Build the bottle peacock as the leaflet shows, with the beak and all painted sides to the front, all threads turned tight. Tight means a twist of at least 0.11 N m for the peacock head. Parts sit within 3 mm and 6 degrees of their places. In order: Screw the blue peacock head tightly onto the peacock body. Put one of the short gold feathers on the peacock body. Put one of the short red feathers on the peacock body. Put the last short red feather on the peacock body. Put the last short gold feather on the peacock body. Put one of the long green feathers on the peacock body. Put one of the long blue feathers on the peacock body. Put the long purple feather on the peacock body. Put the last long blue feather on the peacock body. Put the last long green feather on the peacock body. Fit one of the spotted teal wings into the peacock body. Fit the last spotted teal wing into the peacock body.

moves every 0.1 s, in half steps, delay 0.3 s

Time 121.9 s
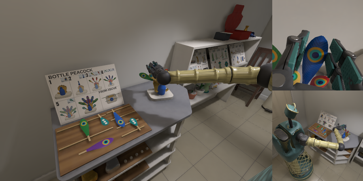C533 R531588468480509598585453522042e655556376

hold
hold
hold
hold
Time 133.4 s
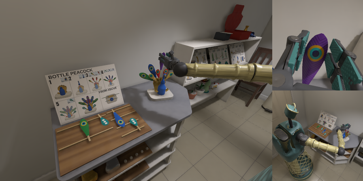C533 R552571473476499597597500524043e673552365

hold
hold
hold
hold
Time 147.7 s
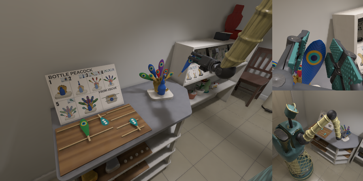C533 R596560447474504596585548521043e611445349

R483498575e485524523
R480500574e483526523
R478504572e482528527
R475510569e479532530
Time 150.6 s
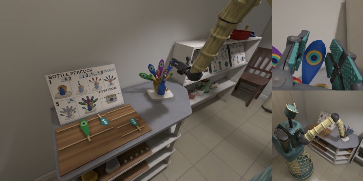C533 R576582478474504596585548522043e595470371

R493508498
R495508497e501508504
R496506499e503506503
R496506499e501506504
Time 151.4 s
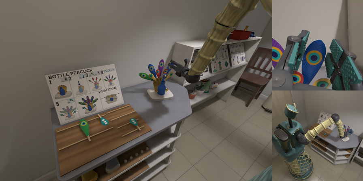C533 R574585477474504596585548522043e594473373

hold
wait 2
R498500501500500500510
R498500501500500500508
hold
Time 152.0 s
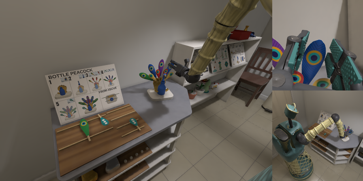C533 R574585477474504596585548521043e594473373

R499498498
hold
R507492481498498499500
R516484459491494498500
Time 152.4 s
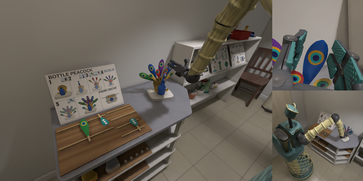C533 R574585477474504596585548521051e594473373

R512476429482486496500e530436459
R500476399476478494500e535420445
R467488393473476493500e513430447
R428508407473476493500e483450459
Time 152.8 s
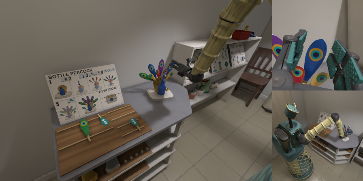C533 R576583471470509595585548522051e595469370

R401524423473474491500e463466470
R391530432474474488500e455476477
R389530434476474488500e452482482
R390532436476474488500e450488484
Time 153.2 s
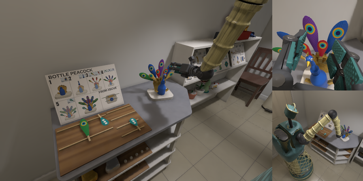C533 R566583450455529585583548528051e597454360

R387534439476476488500e448492485
R385536442477476485500e448494485
R388534443479476483500e447496487
R390532444479478483500e449500489
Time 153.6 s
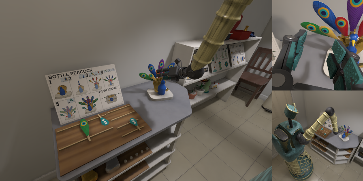C533 R542590436444547569582546534051e586450355

R389534447478478481500e450504491
R391536446480480478500e455510495
R389534449482482478500
R391534448482482478500
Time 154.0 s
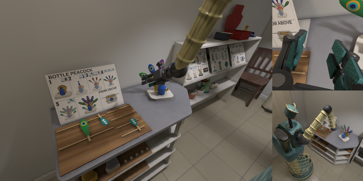C533 R517598423442564550581542541051e573450352

R391534448481484476500
R391534448483486476500
R392534450483486476500
R391536448481488474500e496570555
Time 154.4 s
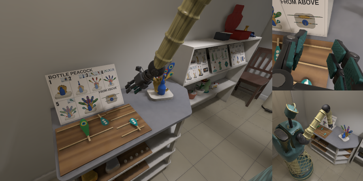C533 R493606412448579532582534547051e562453352

R394536452482490472500e473576545
R393536450482490472500e449580532
R391538446482492470500e427586520
R391538446482494470500e409590508
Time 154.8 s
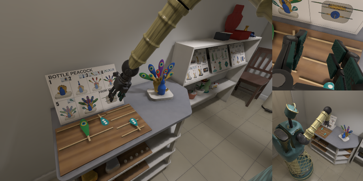C533 R468614401464592517583524550051e558464360

R391540448482494470500e400596496
R394542452482496470500e392604483
R410544456483498474500e400600475
R428542463486498479500
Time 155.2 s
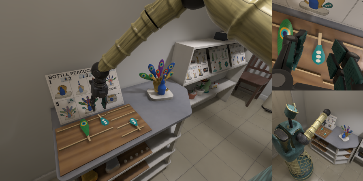C533 R444622389486599501584511553051e543483364

R456536476490498486500
R482532486494500491500
R497520497
R500508500
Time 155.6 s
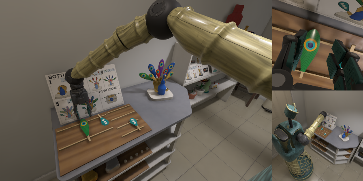C533 R425632380506599489584501554051e521506360

hold
hold
hold
hold
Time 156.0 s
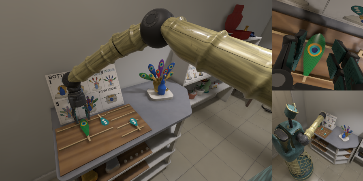C533 R424635379508599487584500554051e516513358

hold
R502500499
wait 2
R501508496505500503500
R501520489510500506500
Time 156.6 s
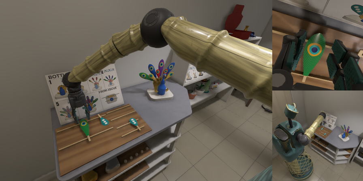C533 R425636379508599487584500554051e517512358

R502522491
R501518496
R501516498
R501510498
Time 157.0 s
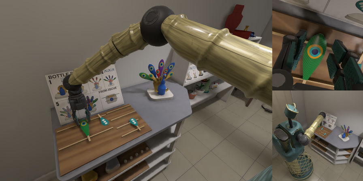C533 R425639378506599491584500554051e516511358

hold
R500500500
R500500500500502500483
hold
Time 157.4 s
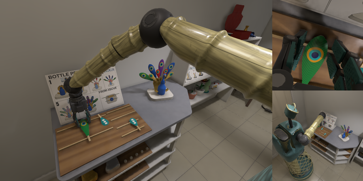C533 R425641377506599491584500554051e516512358

hold
R500500500
hold
hold
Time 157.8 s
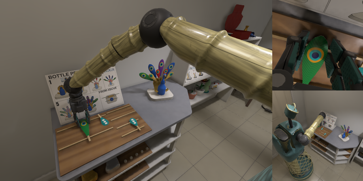C533 R425641377506599491585500553043e516512358

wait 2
R500486500
R502472499
R512460505503502505500
R528454513509506510500
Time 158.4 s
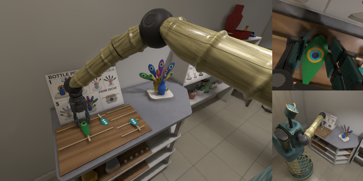C533 R425641378506599491585500553042e516513358

R563452529512512515500
R594456543516516521500
R608458550517518524500
R613462551518520522500
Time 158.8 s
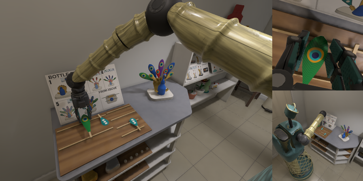C533 R429632380500600496587502550042e520503358

R610466549518520522500
R608468550518518522500
R608468550518518522500
R611470551520518522500
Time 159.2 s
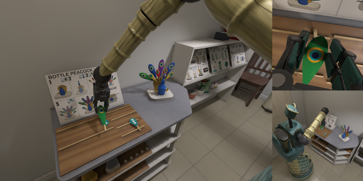C533 R454624391482598511592513538042e537479359

R608470550520518522500
R608468550520518522500e455462431
R611468553520520522500e462478450
R614470555520520522500
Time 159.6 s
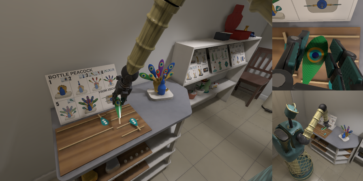C533 R478617402467590528593525528042e541461348

R611470553520520522500
R607470552520518522500e511504511
R609472554521518523500e533506531
R611474553521520523500e546508542
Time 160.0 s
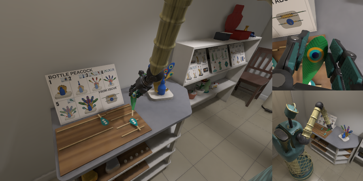C533 R503610414458578545591538519043e535455338

R611474553519520524500
R609472554519518524500
R609474552520518522500e576514552
R609474554520520522500e584516552
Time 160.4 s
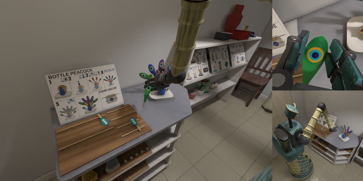C533 R528603425453562563585551513043e542455343

R608474556519520524500e590518551
R608474556519518524500e596522549
R610474558521518523500e599524546
R609476560521518523500e600528542
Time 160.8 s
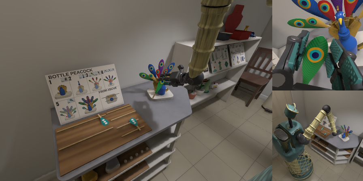C533 R553596437454544577576564510043e560457354

R608476564521520523500e599530538
R602478566519520524500e594534533
R580486566518516520500e574536530
R554492564514512515500e552536525
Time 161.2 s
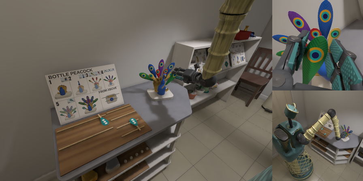C533 R577590450459523588565575511043e581462364

R530498552509510510500e530528519
R513502534505506505500e516520512
R502500516e506510507
Re501502502
